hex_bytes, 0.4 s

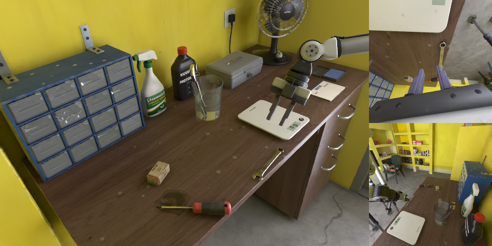R 255 516 699, -44 82 -35, 80 18 -57, 31. Camera 629, -4 59 81, 100 7 0

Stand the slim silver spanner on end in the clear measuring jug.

7FF9A99E57137F8A0FB73
